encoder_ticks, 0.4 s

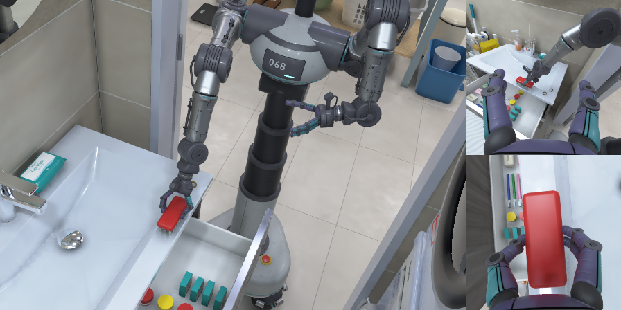R joints 97 -10 0 68 53 5 46, 476 -129 892, 53 -1 -85, -1 -100 0, 38, tips 0 -24 95, 8 26 96, -8 26 96. L joints 152 3 -13 134 -84 79 113, 308 81 1177, 37 -90 -22, -92 -39 7, 83, tips 0 50 96, 8 -49 97, -8 -49 97. Torso joints 436. Camera 1209 181 1881, -70 -17 -69, -35 93 13
3148,1939,2043,2822,2652,2107,2574,38,0,-24,95,8,26,96,-8,26,96,3775,2080,1900,3569,1094,2943,3337,83,0,50,96,8,-49,97,-8,-49,97,436

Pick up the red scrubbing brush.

3205,1963,2079,2893,2627,2130,2569,23,0,10,77,8,-6,84,-8,-6,84,3775,2080,1900,3570,1094,2943,3336,83,0,50,96,8,-49,97,-8,-49,97,436
